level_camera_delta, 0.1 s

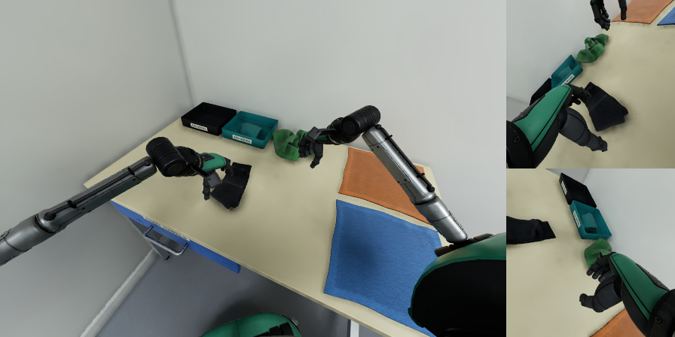R 192 401 450, 0 100 -1, -34 1 94, 41, tips 15 19 124, 21 75 126, 4 75 125, -13 75 122, -27 77 109. L -94 430 362, 1 100 6, -53 6 -85, 94, tips 15 8 124, 21 -101 126, 4 -101 126, -12 -101 122, -27 -99 105. Base. Head -15 40. Camera 1331, 2 71 71, 100 -2 0

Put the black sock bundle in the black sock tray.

R500500500500500500499t500500500m500500500r500500500l500500499 L508504512499495500502t500503499i500496499m500497500r500496500l500496498 B500500500
